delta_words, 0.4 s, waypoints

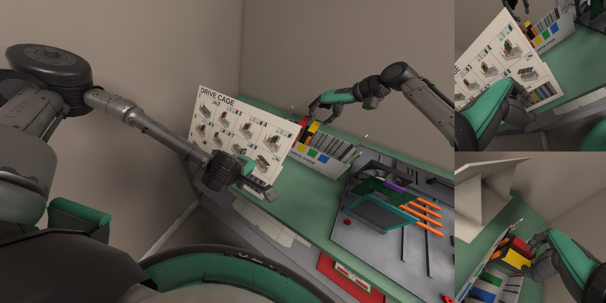R 347 366 464, 4 99 11, -75 -5 66, 32, tips 15 22 124, 24 70 126, 6 69 125, -10 42 59, -22 40 53. L 50 443 240, 0 100 0, -52 0 -85, 9, tips 15 -29 124, 16 -64 125, 6 -44 75, -10 -40 66, -21 -39 60. Base. Head 17 49. Camera 563, -1 77 64, 100 1 0

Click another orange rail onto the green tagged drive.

R up 13 tipaway 0 close 1t500501500i500500500m500501500r500499505l500499506 L right 0t500500500i499500500m500500500r500500500l500500500 B500500500 E500499
